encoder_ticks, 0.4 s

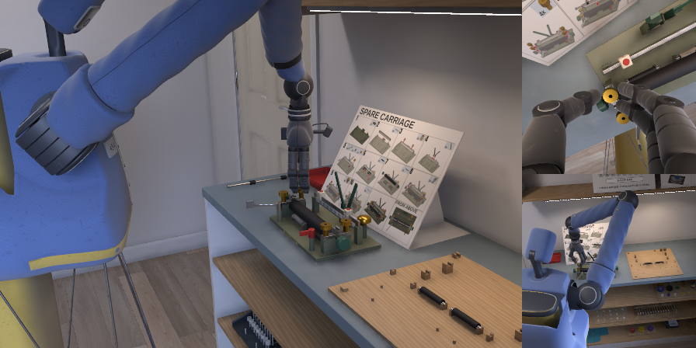R joints 128 18 -122 118 -56 23 -63, 637 -4 100, 0 1 -100, -33 -94 -1, 24, tips 0 -24 177, 15 23 178, -15 23 178. Torso joints 588. Base. Camera 323 -1454 597, 13 94 -30, 99 -15 -5
3505,2252,658,3395,1408,2305,1327,24,0,-24,177,15,23,178,-15,23,178,588,0,0,2048

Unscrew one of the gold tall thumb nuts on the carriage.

3469,2272,703,3391,1353,2289,1850,24,0,-24,177,15,23,178,-15,23,178,588,0,0,2048
